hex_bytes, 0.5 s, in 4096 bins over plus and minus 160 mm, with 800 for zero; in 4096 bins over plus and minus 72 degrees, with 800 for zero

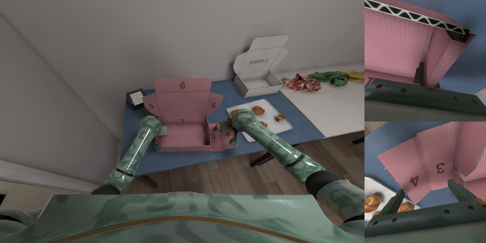R 241 589 354, -3 94 34, -100 -3 1, 110. L -136 634 351, -1 94 33, -100 0 -3, 9. Base. Head 0 55. Camera 653, 0 82 57, 100 0 0

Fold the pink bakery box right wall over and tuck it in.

8726CD93B6E980886D00D800800800800800800FEE800802802800800
